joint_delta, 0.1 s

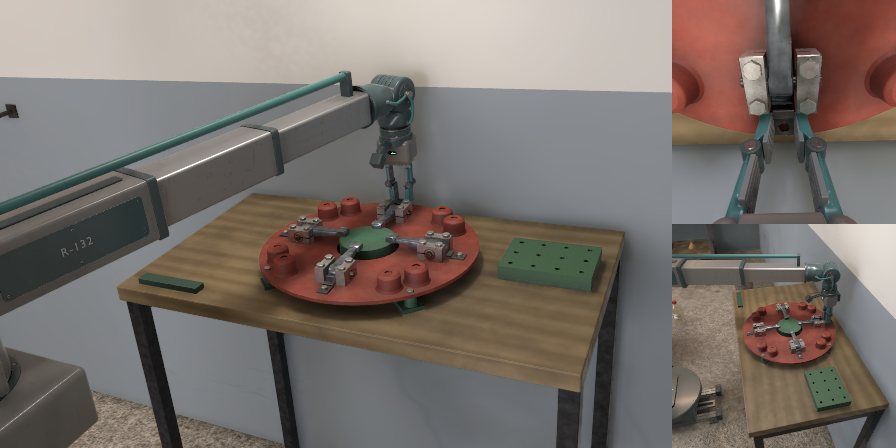R joints 16 92 224 224 0 -88 -16, 936 -245 884, 5 -1 -100, 0 100 -1, 20. Torso joints 597. Camera -374 -805 1468, 80 44 -41, 44 -89 -9

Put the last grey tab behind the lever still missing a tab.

R500492500500499509500490
